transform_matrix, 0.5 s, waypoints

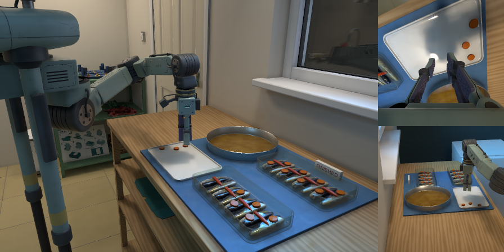R 522 -208 86, 1 -1 -100, 56 83 0, 27. Base. Camera -75 -880 451, 63 70 -34, 74 -67 0
matrix: -0.826 0.564 0.005 0.522 0.564 0.826 -0.006 -0.208 -0.008 -0.002 -1.000 0.086; gripper: 0.027
base: 0.000 0.000 0.000

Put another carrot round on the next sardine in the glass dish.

matrix: -0.826 0.564 0.002 0.536 0.564 0.826 0.002 -0.134 -0.001 0.002 -1.000 0.071
